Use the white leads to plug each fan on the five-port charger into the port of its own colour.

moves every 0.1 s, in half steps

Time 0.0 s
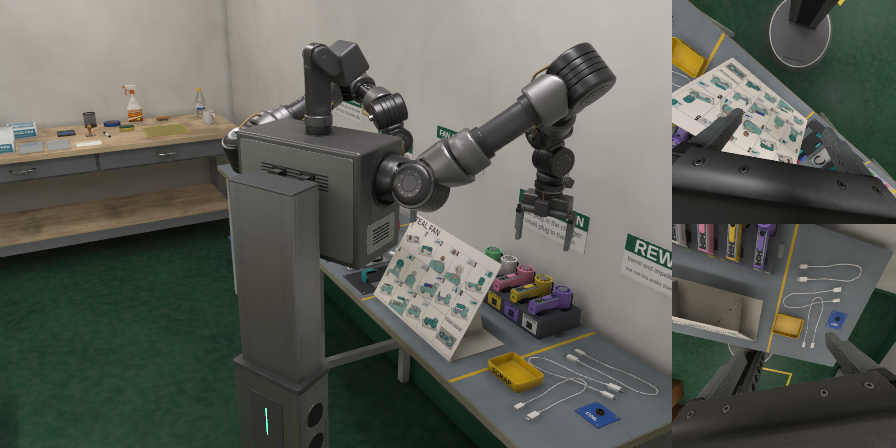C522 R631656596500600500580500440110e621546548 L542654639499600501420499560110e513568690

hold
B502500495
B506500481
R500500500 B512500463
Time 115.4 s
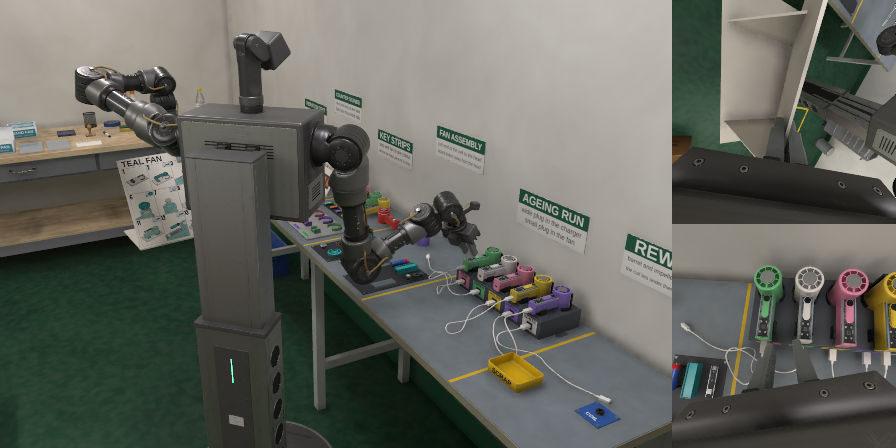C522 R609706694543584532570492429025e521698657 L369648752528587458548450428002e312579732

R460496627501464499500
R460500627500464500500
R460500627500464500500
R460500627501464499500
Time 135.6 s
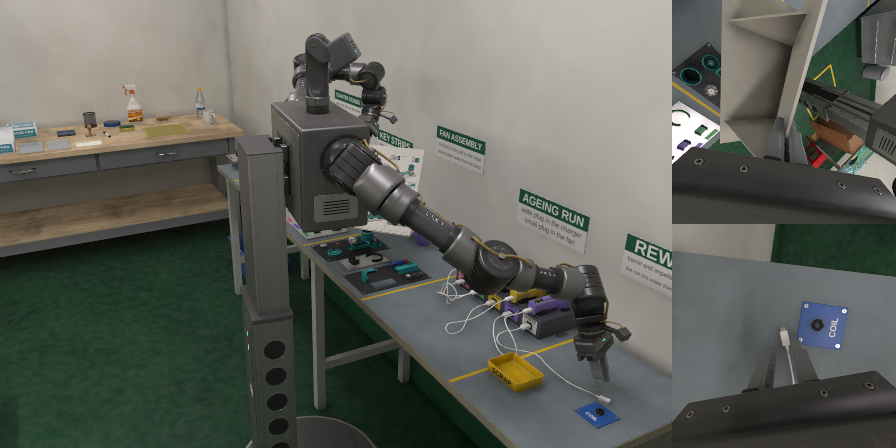C522 R666733557525594477432500427024e589652556 L527648771481586453468450420002e478579806

hold
R500504498500500500496
R506518497
R509532494
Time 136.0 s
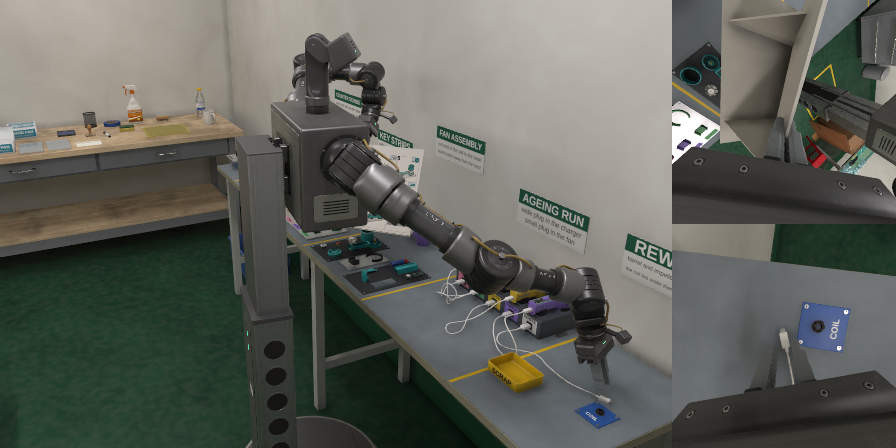C522 R666736556525594477432500427020e589653557 L527648771481587454468450420002e478579806

R507536495
R506534497
R504530497
R500524500
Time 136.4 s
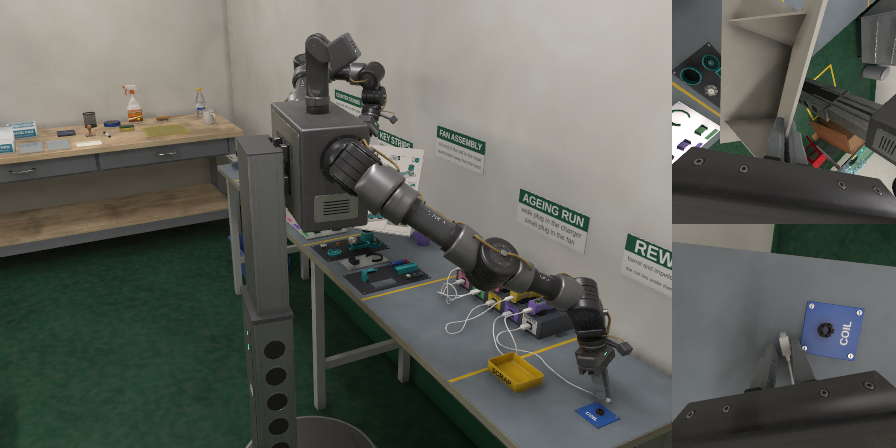C522 R667743556525594477432500427020e591654563 L527648771481587454468450420002e478579806

R500514500
R500508500500500500479
hold
hold
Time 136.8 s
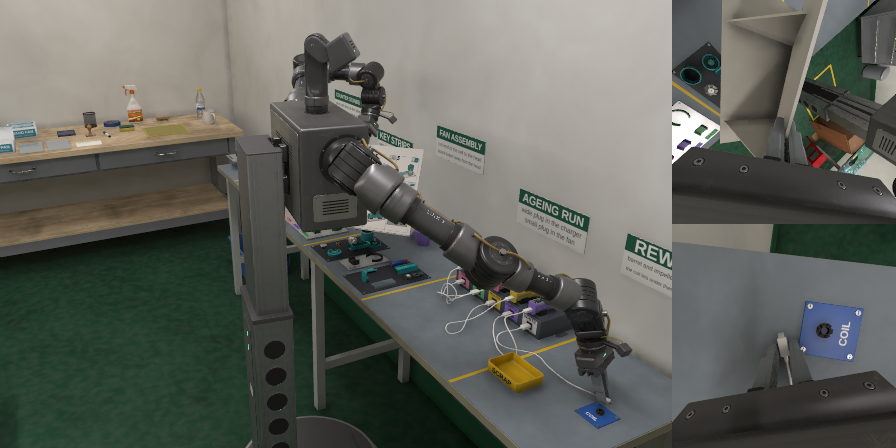C522 R667743555524594476432499427012e591654564 L527648771481587453468450420002e478579807

hold
hold
hold
hold
hold
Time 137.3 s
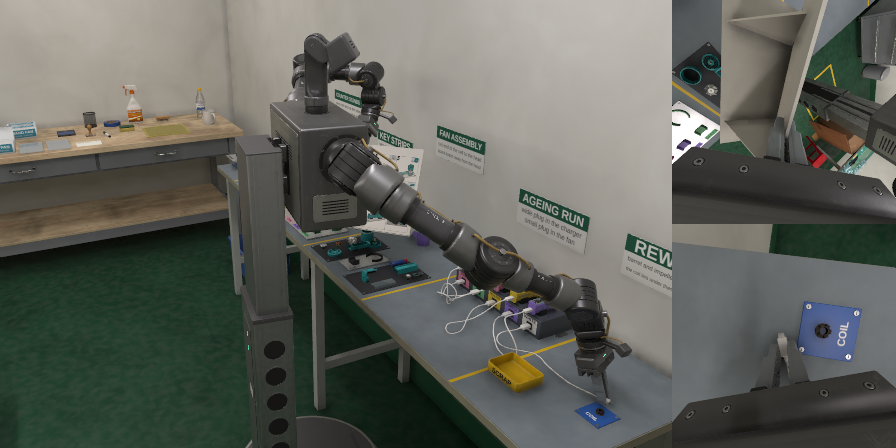C522 R667743555524594476432499427012e591654564 L527648771481587453468450420002e478579806

R505504505
R508502509
R508500511
R508500509500500500510
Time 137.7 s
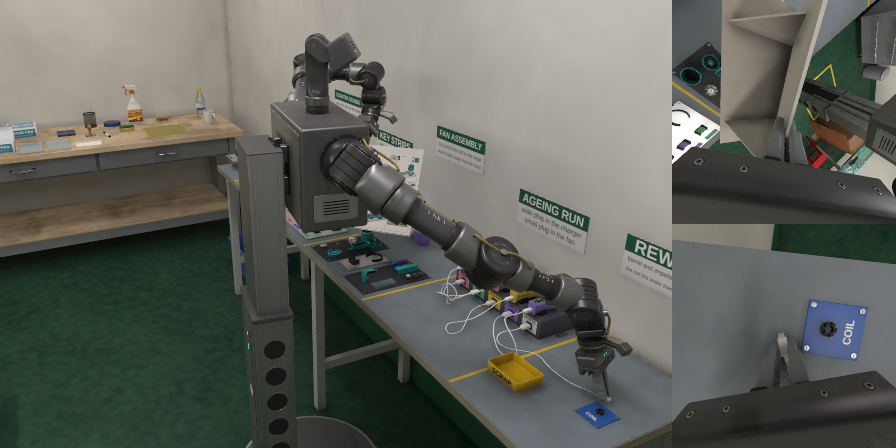C522 R668743557525594476432499427012e592654564 L527648771481587454468450420002e478579806

R505500505500500500506
hold
hold
R500500498
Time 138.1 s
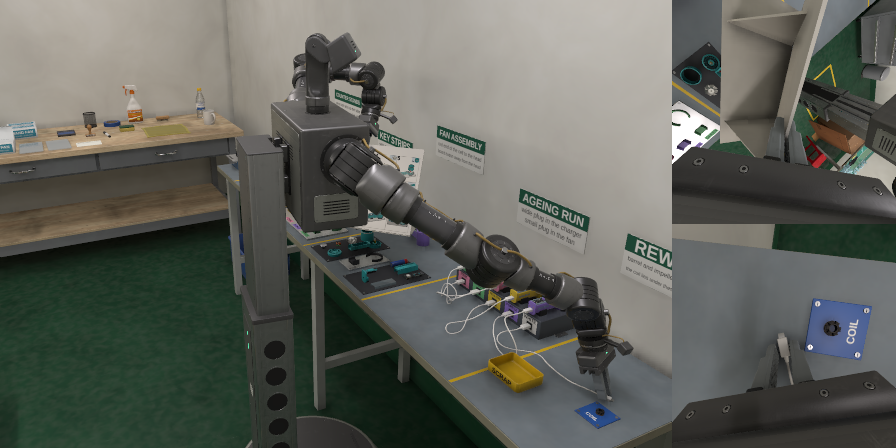C522 R669743557525594476432500427018e592653566 L527648771481587453468450420002e478579806

R500504500
R500506500
hold
R500504500
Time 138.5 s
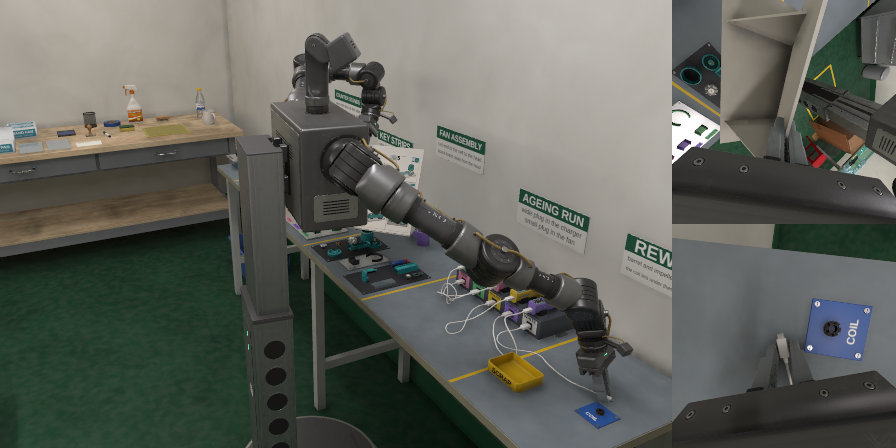C522 R669744557525594476432500427017e592653566 L527648771481586453468450420002e478579806

hold
R500504500500500500482
hold
hold
